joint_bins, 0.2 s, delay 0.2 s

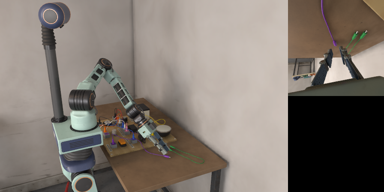R joints -60 74 -56 139 -21 -25 -72, 443 -130 51, 45 -53 -72, 76 65 0, 28. Torso joints 452. Base. Camera -200 -1309 873, 38 86 -35, 91 -41 -1

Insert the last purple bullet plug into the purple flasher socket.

128 130 130 126 129 130 129 40 128 128 128 128
